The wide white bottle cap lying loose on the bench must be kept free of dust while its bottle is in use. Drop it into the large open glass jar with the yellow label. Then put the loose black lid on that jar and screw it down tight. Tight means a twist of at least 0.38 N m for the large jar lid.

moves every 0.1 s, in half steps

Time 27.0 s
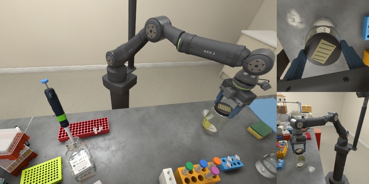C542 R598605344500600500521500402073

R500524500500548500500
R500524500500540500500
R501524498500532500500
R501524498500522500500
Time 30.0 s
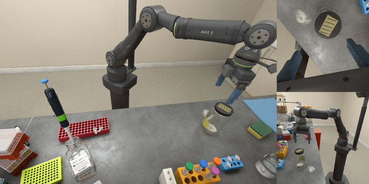C542 R591586350500600499493499400099

hold
hold
hold
hold
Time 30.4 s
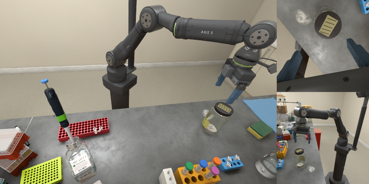C542 R591586350500600499493499400099

done
